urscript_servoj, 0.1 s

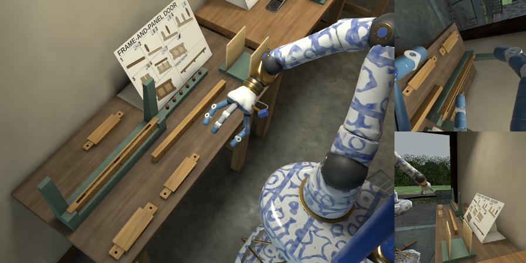R joints 79 37 64 127 33 53 -75, 408 61 298, 10 86 -50, 79 24 57, 104, tips 0 -60 147, 52 30 146, -52 30 146. Torso joints 579. Base. Camera 57 621 1242, 35 -45 -82, -79 -61 0
servoj([1.3772, 0.6454, 1.1235, 2.2114, 0.5789, 0.9237, -1.3048])
rq_move(68)
set_thumb([0.000, -0.060, 0.147])
set_index([0.052, 0.030, 0.146])
set_middle([-0.052, 0.030, 0.146])
set_torso([0.579])
set_base([0.000, 0.000, 0.0000])

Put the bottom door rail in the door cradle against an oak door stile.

servoj([1.1884, 0.6632, 1.0936, 2.1651, 0.5008, 0.8332, -1.2980])
set_thumb([0.000, -0.060, 0.146])
set_index([0.052, 0.031, 0.147])
set_middle([-0.052, 0.031, 0.147])
